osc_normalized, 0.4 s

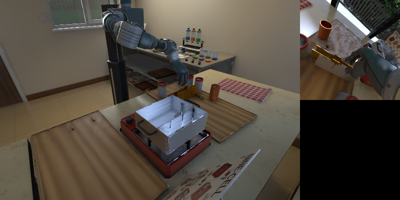R 508 -78 877, 1 0 -100, 92 -40 0, 14, tips 15 32 125, 24 61 126, 6 61 125, -10 40 66, -21 39 60. Base. Camera 831 -929 1277, -47 72 -50, 84 54 -2

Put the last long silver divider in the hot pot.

[0.001, -0.009, -0.086, 0.000, 0.000, 0.000, 0.71, 0.000, 0.000, 0.000, 0.000, 0.000, 0.000, 0.000, 0.000, 0.000, 0.000, 0.000, 0.000, 0.000, 0.000, 0.000, 0.000, 0.000, 0.000]
